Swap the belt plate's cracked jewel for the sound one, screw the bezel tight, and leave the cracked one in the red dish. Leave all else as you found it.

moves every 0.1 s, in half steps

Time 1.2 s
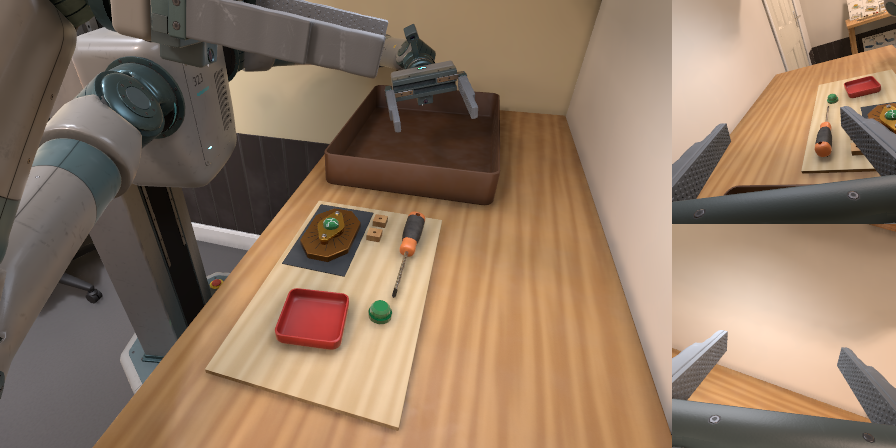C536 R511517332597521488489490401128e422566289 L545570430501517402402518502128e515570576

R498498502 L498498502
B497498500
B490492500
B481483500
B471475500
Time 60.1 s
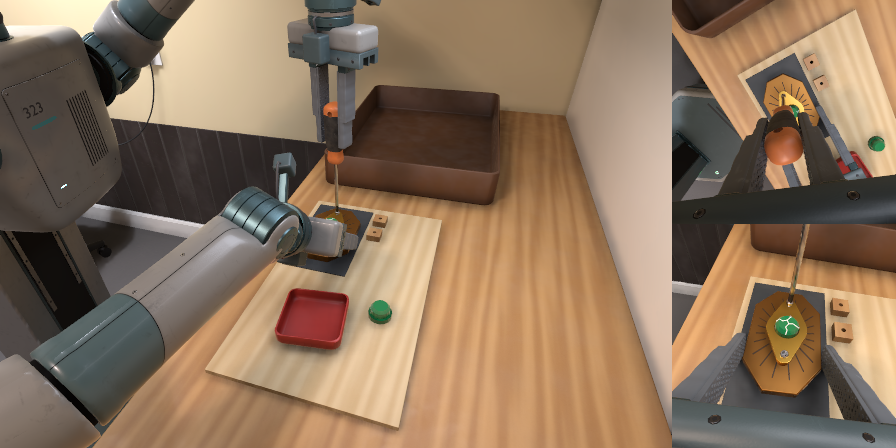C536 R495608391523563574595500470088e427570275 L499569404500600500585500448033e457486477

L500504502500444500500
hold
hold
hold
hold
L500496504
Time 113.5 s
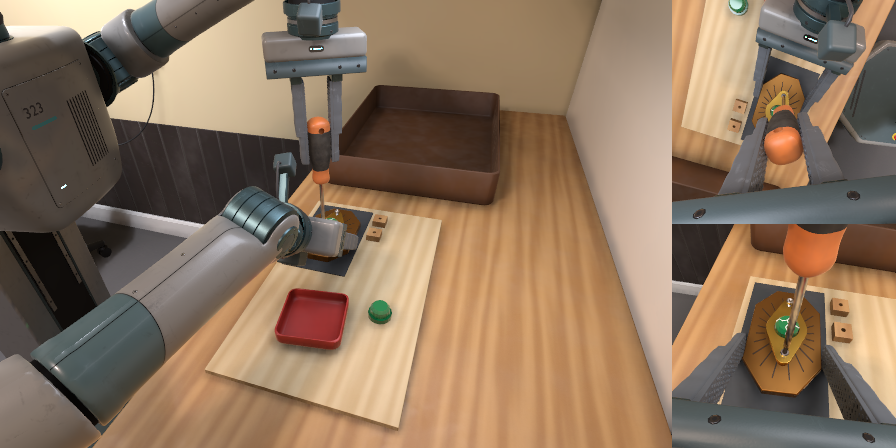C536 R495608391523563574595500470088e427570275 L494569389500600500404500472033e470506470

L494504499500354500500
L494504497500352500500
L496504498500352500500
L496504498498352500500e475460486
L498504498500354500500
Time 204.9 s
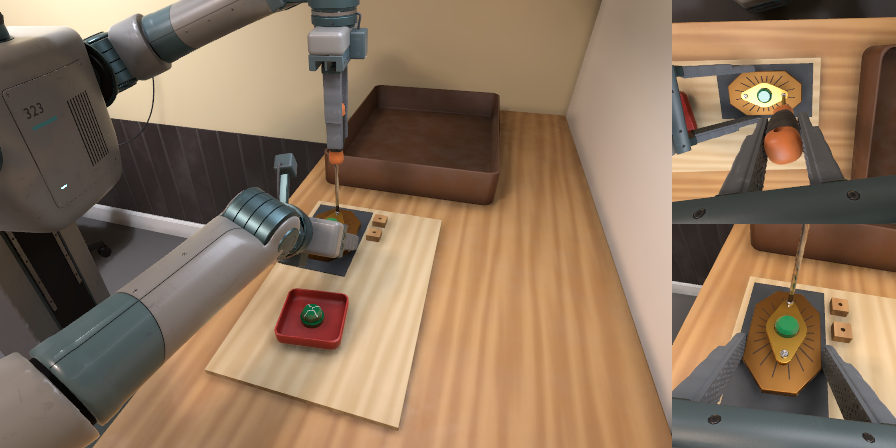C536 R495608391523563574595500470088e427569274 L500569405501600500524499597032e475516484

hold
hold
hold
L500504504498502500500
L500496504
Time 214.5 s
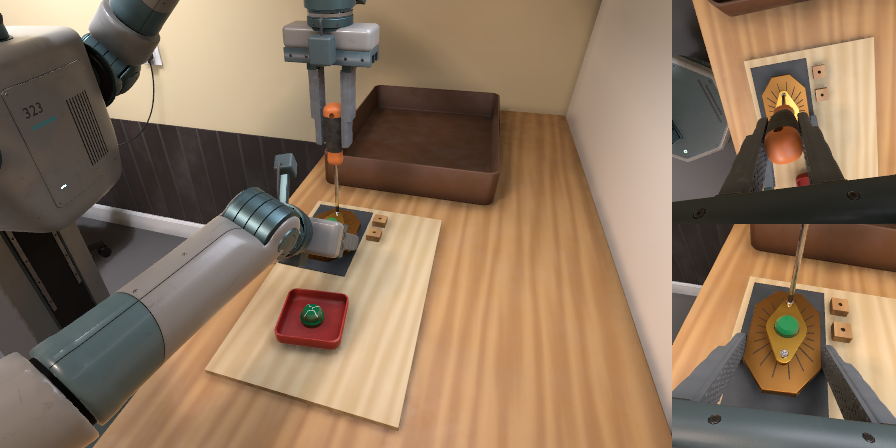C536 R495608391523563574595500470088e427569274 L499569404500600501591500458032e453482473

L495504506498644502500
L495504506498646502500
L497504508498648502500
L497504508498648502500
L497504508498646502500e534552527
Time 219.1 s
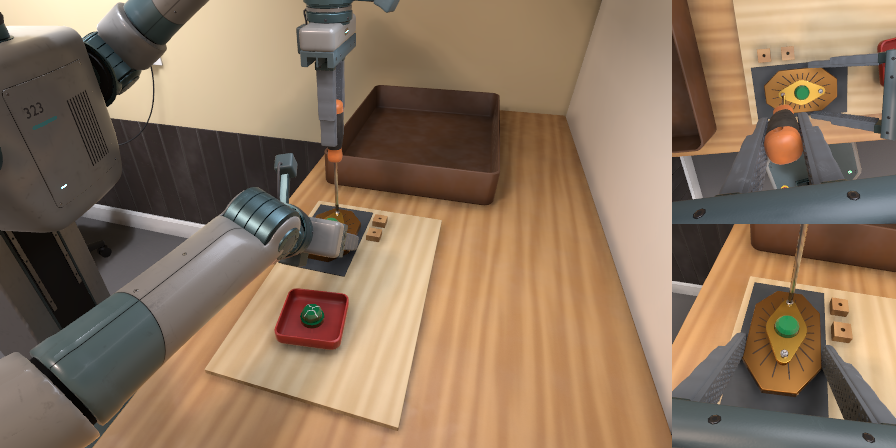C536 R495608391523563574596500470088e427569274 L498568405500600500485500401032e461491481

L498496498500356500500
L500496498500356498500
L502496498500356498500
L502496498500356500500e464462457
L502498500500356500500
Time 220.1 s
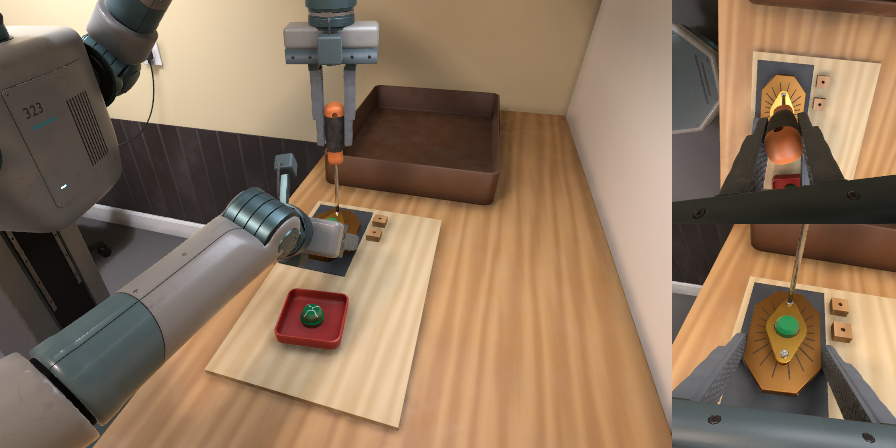C536 R495608391523563574596500470088e427569275 L499569404500600501599500490032e450478469

L496506504498624502500e554556549
L495504506498640502500
L495504506498644502500
L495504506498646500500
L497504508498646502500
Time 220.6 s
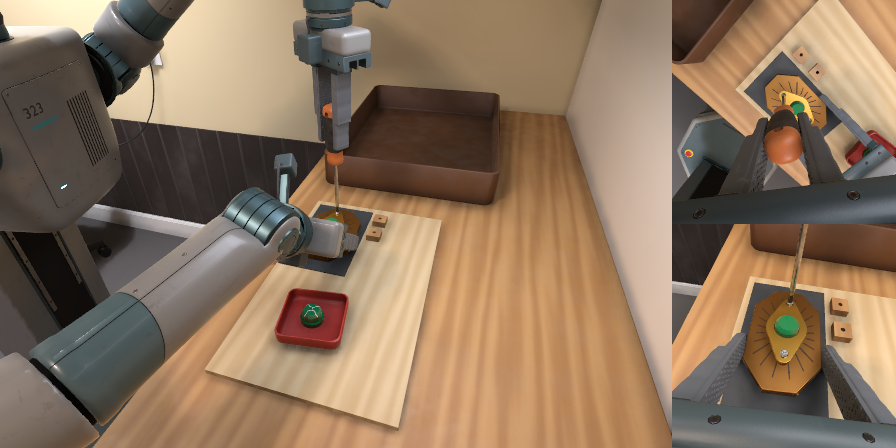C536 R495608391523563574595500470088e427569274 L498569404500600501550501413032e459488478

L497504508498648502500
L499504508498648502500e536552525
L499504508498648502500
L499504506498646502500
L499504506498646500500
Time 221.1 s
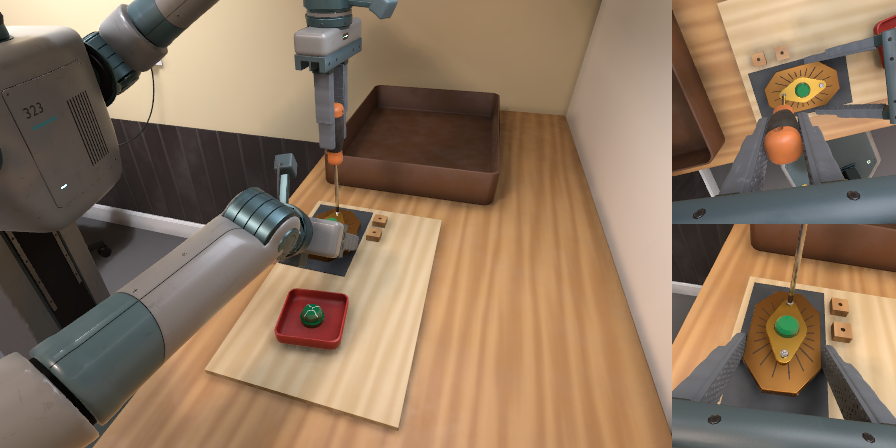C536 R495608391523563574595500470088e427569274 L498569405500600501450501413032e465497483

L501504506498646500500
L502504504498646502500e527550510
L504504504500644502500e520538506
L504504502500640502500
L504504502500640502500e518536502
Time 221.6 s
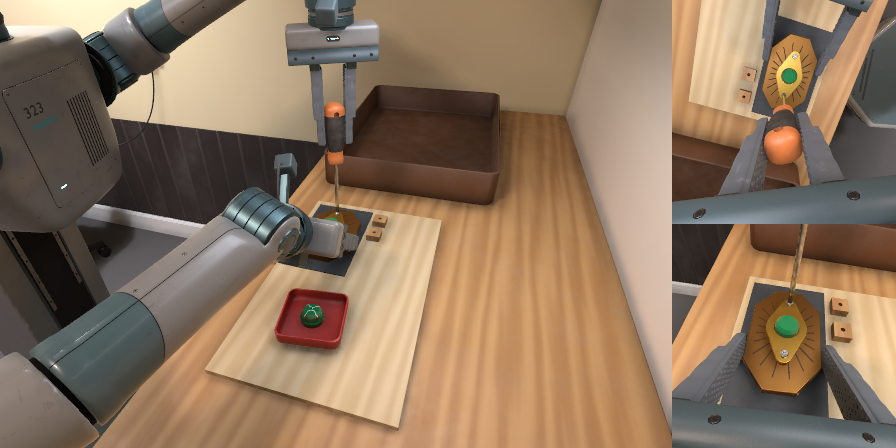C536 R495608391523563574595500470088e427569274 L499569406501600501400501498032e469505485

L502504502498642502500
L502504500498644502500
L502504500500646502500e518542498
L502504498500646502500
L500504498500646502500
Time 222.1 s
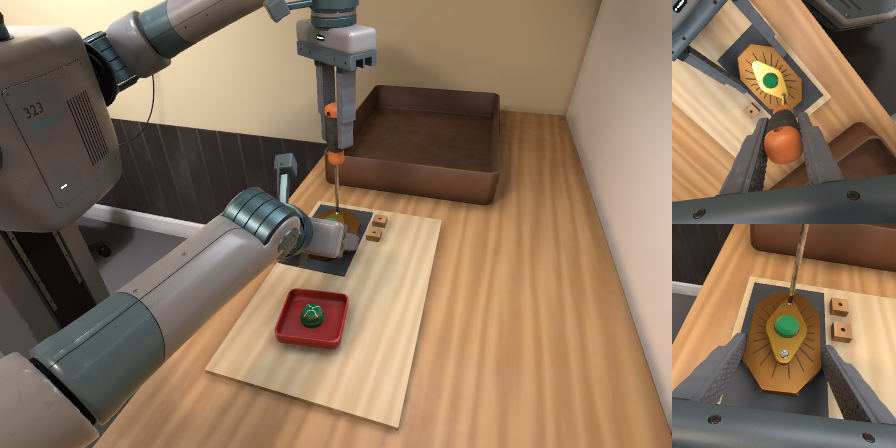C536 R495608391523563574595500470088e427569274 L500569405500600501446500584032e473512485

L500504498500646502500
L498504498500644502500e512534495
L498504500500610502500
L498504500500566500500
hold
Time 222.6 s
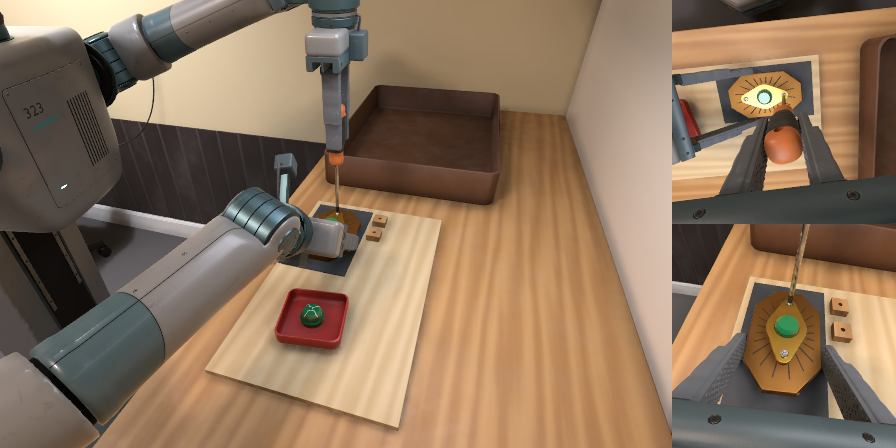C536 R495608391523563574595500470088e427569274 L500569405500600500529499596032e475517484

hold
hold
hold
L498496504
L498488504498492500500
L500486504498454500500
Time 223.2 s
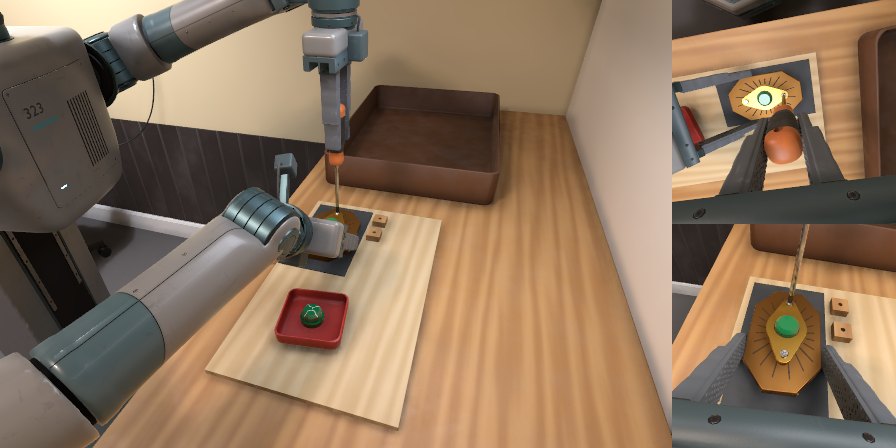C536 R495608391523563574596500470088e427569274 L500569405500600500532499595032e475517484

L499488506500410500500
L497494508500376500500
L495496508500362500500e488470503
L495498506498358500500e486466505
L495498506498356500500
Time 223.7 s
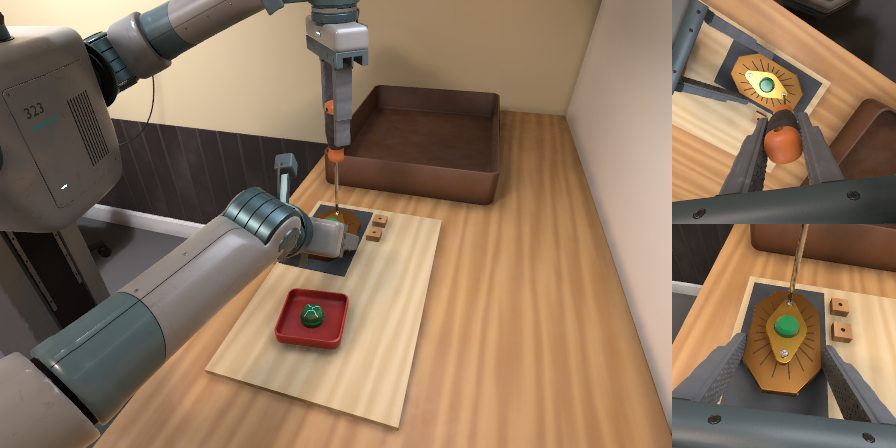C536 R495608391523563574596500470088e427569274 L500568405500600501453500589032e473511485

L495498506498354500500
L493496505500354500500
L493496505500356500500
L494496501500356500500e480462494
L494498501500356500500
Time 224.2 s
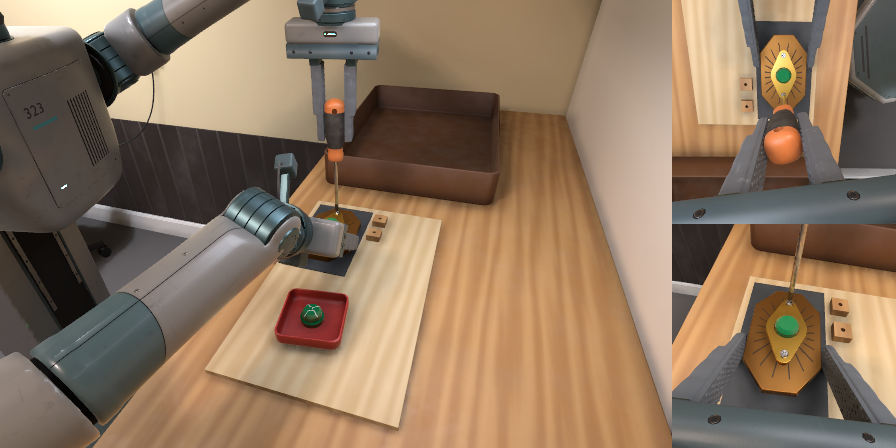C536 R495608391523563574596500470088e427569274 L499568406500600500400500504032e469504485

L494498499500356500500
L494498499500356500500
L494498499500354498500e475458484
L494498499500354498500
L496498498500354498500
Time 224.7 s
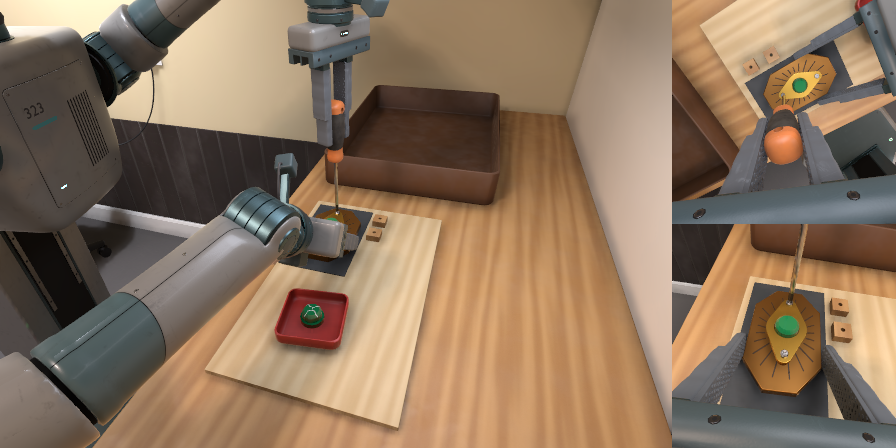C536 R495608391523563574596500471088e427569274 L498568405500600500446500416032e464495483

L498496498500356500500e472458473
L498496498500356500500
L498496498500356500500
L500498498500356498500
L502498498500356498500
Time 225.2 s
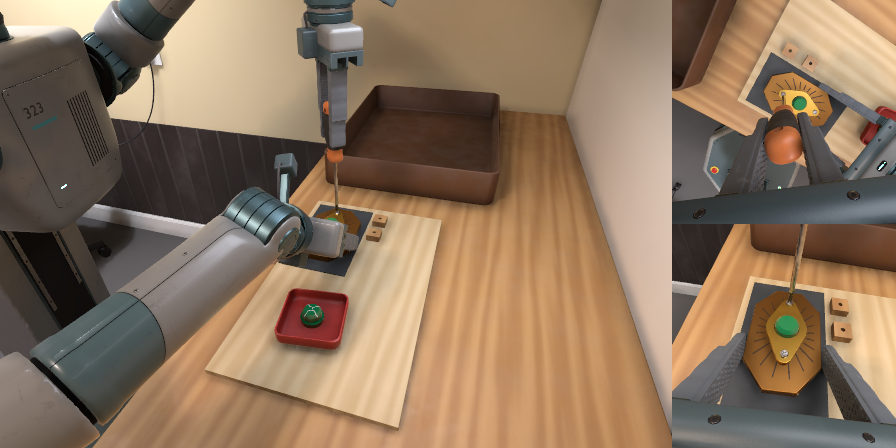C536 R495608391523563574596500470088e427569274 L498568404500600500546500411032e457486478

L502498498500356498500e464460457
L502498500500356500500
L502500502500362500500
L502506502500402500500
L502510502500454500500
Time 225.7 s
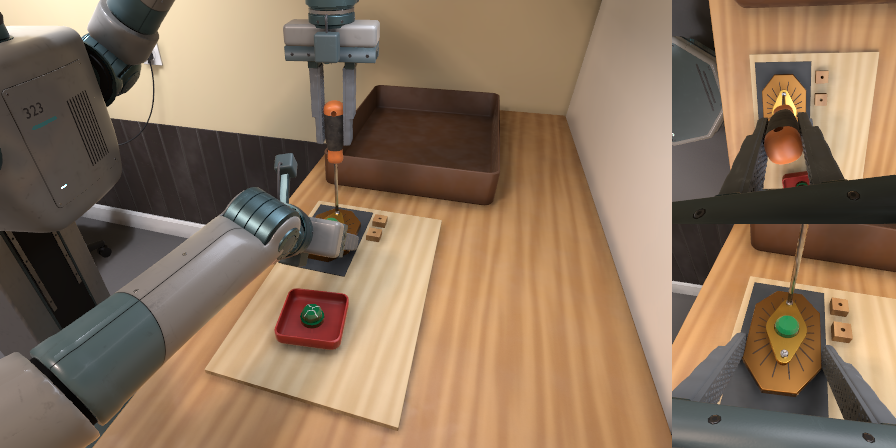C536 R495608391523563574596500470088e427569274 L499569404500600500599500488032e450478470

L498510502500526500500e527526514
L496506502500586500500e545544538
L496506504498624500500
L495504506498640502500
L495504506498644502500
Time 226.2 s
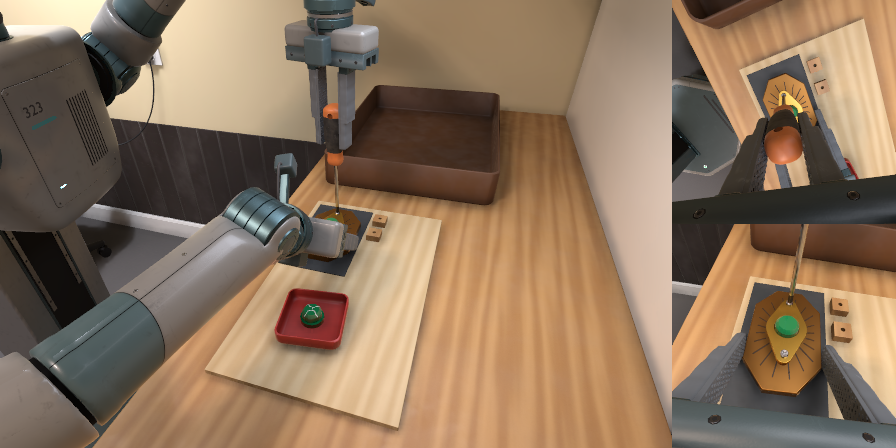C536 R495608391523563574595500470088e427569274 L499570404500600501581500441032e456484475

L495504506498646502500
L495504508498646502500
L497504508498646502500e536552529
L497504508498646502500e532550525
L499504508498648502500e532552523
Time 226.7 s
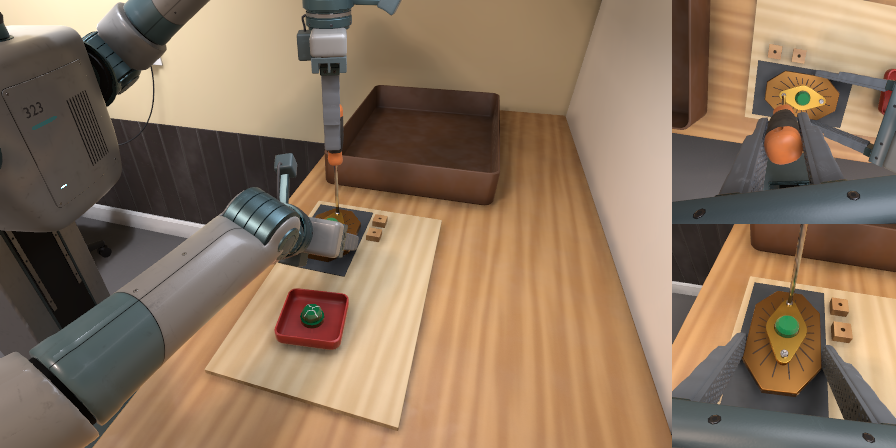C536 R495608391523563574595500470088e427569274 L498570405500600501490501400032e463493482

L499504506498648502500e532554521
L501504506498648502500
L501504506498646502500
L504504504498646502500
L504504504498642502500e519538508
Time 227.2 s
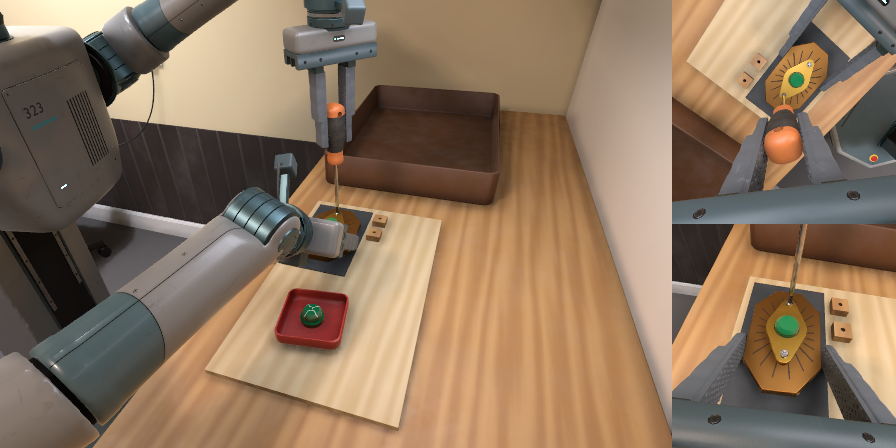C536 R495608391523563574595500470088e427569274 L499570406500600501409501459032e468503485

L502504502498640502500
L502504502498640502500e516532503
L502504500500642500500
L502504500500644502500
L502504500500646502500
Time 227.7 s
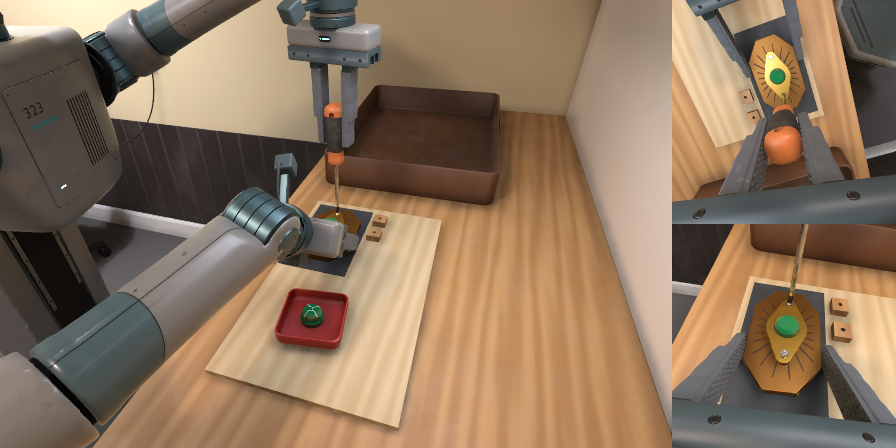C536 R495608391523563574595500470088e427569274 L500570406501600501416500555032e471509485

L502504500500648502500e518544498
L500504498498648502500
L500504498500646502500
L498504498500644502500e515536493
L498504500500610502500
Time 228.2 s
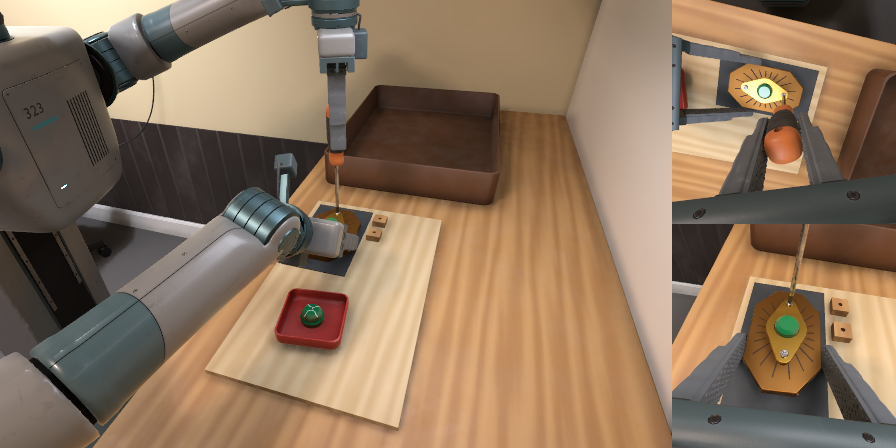C536 R495608391523563574595500470088e427569274 L500570405500600501505499600032e474516485

hold
L498504502
L498504502500510500500
hold
hold
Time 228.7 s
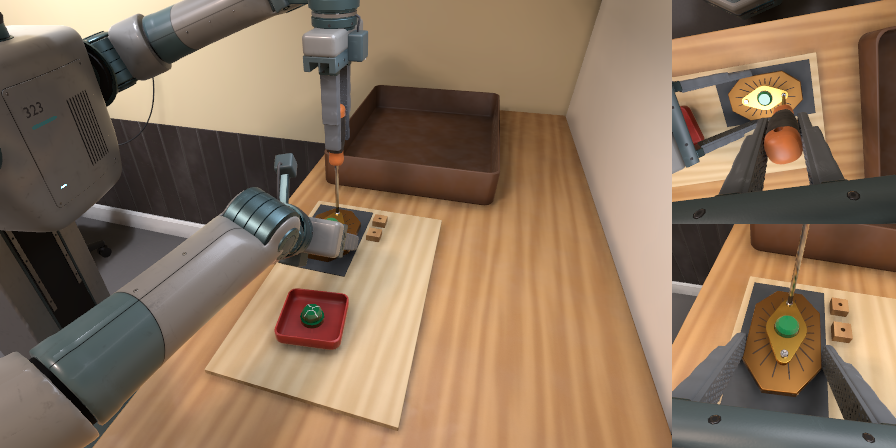C536 R495608391523563574595500470088e427569274 L500570405500600500532499595032e475517484

hold
L500496502
L500488504500494500500
L500486504500454500500
L497488506498410500500
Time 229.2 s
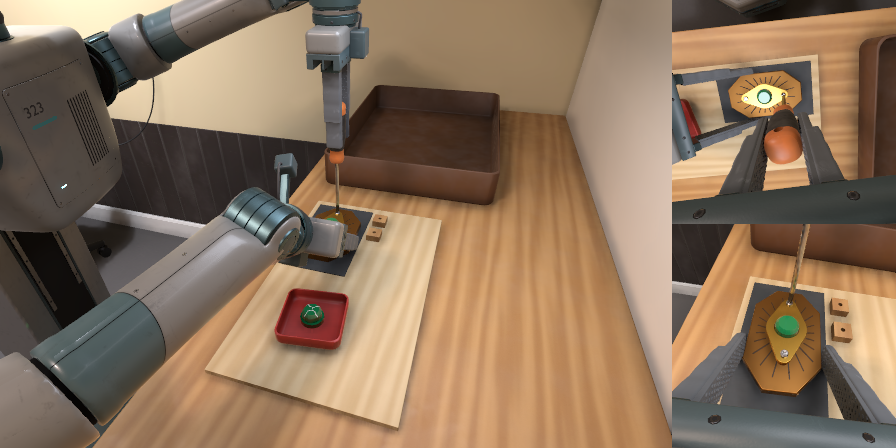C536 R495608391523563574596500470088e427569274 L500568405500600501519499598032e475517484

L495494506498376500500e490474505
L495496508498362500500
L495496508500356500500
L495498508500356500500
L495498506500356500500e484466501
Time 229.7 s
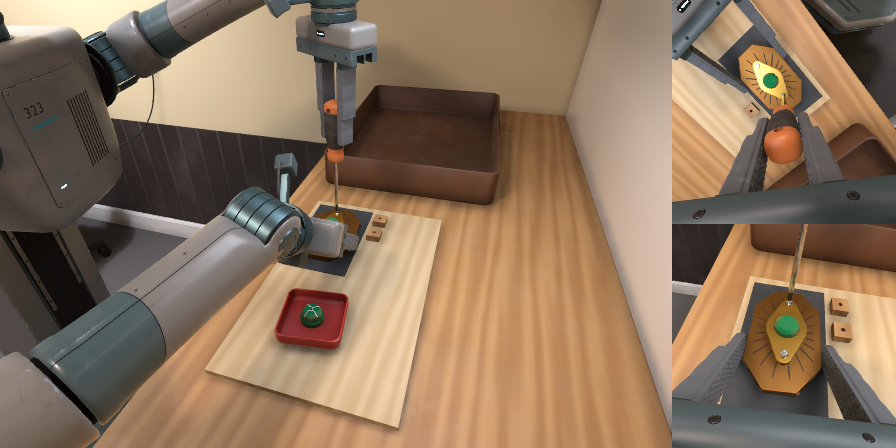C536 R495608391523563574596500470088e427569274 L500568406500600500429500570032e472511485

L495498506500356500500
L494496503498354500500
L494496501498354500500
L494498501500354500500e481462492
L494498501500356500500
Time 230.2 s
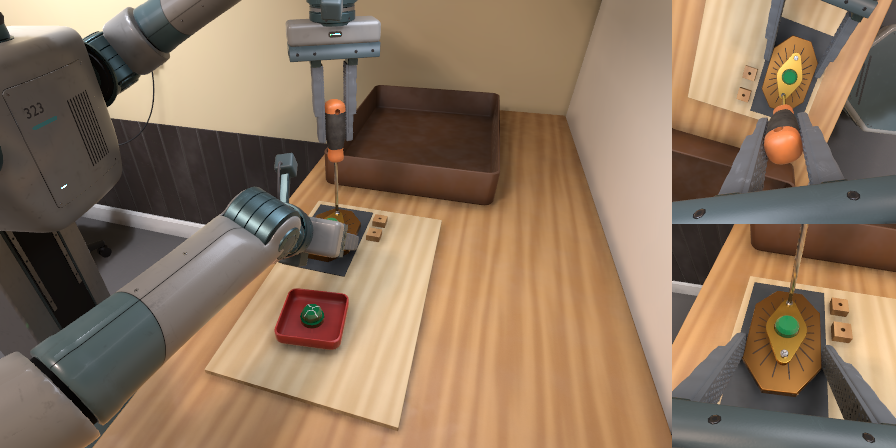C536 R495608391523563574596500471088e427569274 L499568406499600500404499473032e468503485

L494498499500356500500
L494496499500356500500
L494498497500356500500e474458480
L496498498500356500500
L496496498500356498500
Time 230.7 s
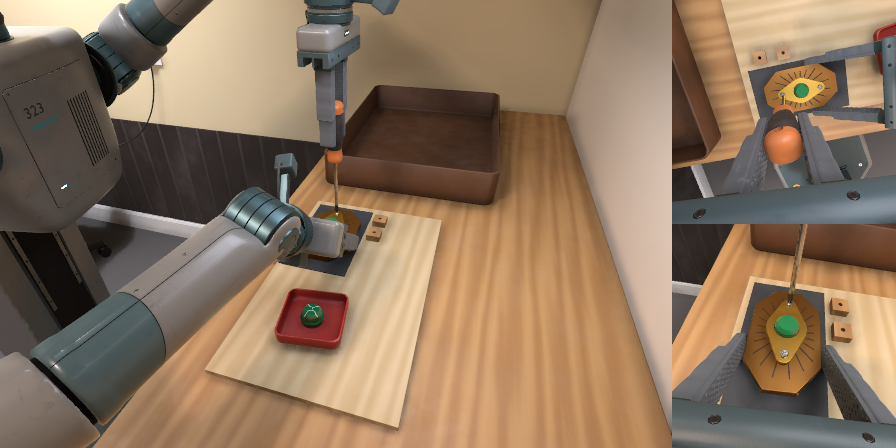C536 R495608391523563574596500470088e427569274 L498568405499600500475500403032e463494483

L498496498500354498500
L498498498500354500500
L500498498500354500500e467458461
L502498498500356500500
L502496498500356500500
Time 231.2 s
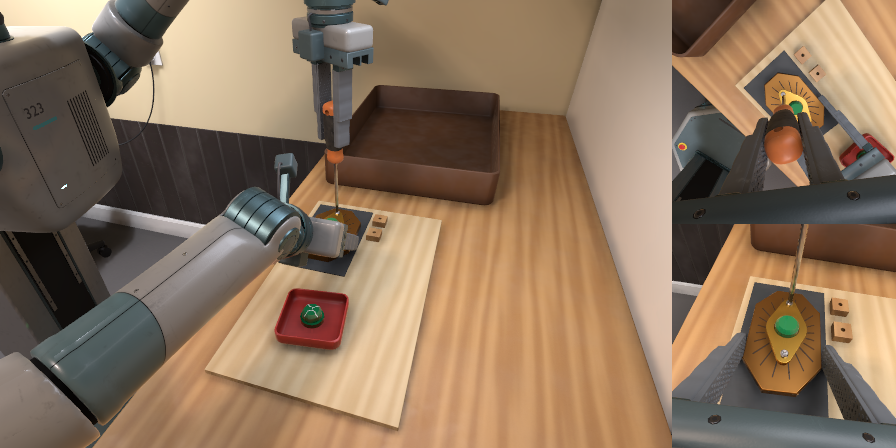C536 R495608391523563574596500470088e427569274 L499568404500600500571500430032e456484477

L502498500500356500500
L504500502500364500500
L502508502500402500500
L502514502500454500500
L498514504500526500500e527526512
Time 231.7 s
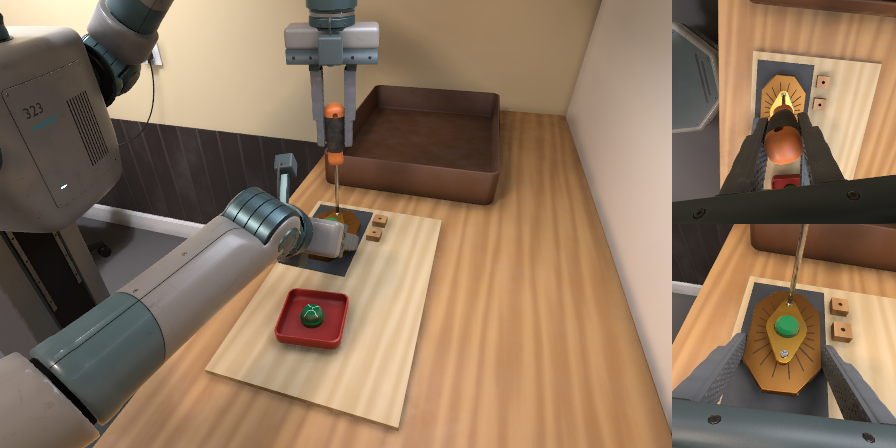C536 R495608391523563574595500470088e427569274 L499569404500600500600500493032e450478470

L496510502500586500500e545546534
L496510504500624500500
L495508506498640502500
L495508506498644502500
L495508508498646502500
